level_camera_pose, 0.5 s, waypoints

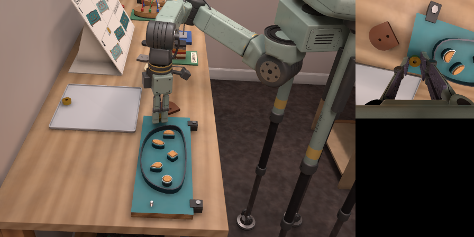R -20 642 866, 0 100 0, 25 0 -97, 26. Base. Camera 687, 3 60 80, 100 -6 0
R495661467500600500525500403026 B500500500

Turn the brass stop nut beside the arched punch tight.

R495661466500600500421500439017
